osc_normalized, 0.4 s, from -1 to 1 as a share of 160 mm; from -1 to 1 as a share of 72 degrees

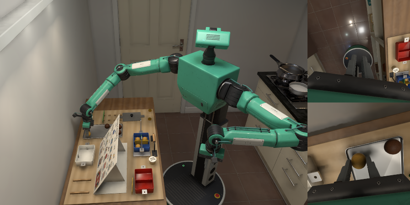R 681 -501 50, 7 -6 -100, -60 -80 1, 37. L 438 400 342, 0 0 -100, 55 -83 0, 14. Base. Camera 1186 878 1308, -52 -64 -57, -78 62 2

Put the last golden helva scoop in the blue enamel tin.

[-0.277, 0.205, 0.451, 0.005, -0.002, 0.000, 0.35, 0.000, 0.000, 0.000, 0.000, 0.000, 0.000, 0.74, 0.000, 0.000, 0.000]
